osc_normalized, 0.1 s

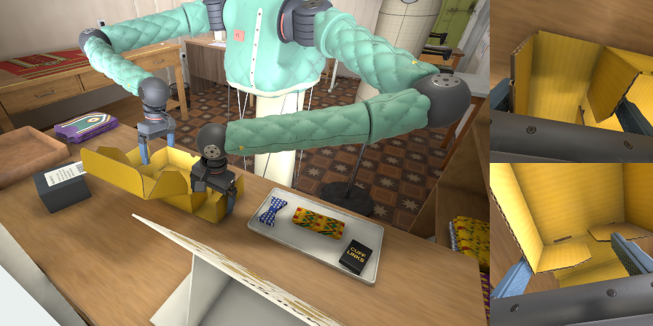R 678 55 916, 18 3 -98, 97 18 18, 102. L 682 313 872, 2 -12 -99, 20 -97 12, 110. Base. Camera 1025 726 1390, -62 -52 -59, -65 76 0

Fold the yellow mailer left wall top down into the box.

[0.000, 0.000, 0.000, 0.000, 0.000, 0.000, -0.84, -0.006, -0.007, 0.063, -0.087, -0.047, -0.012, -1.00, 0.000, 0.000, 0.000]
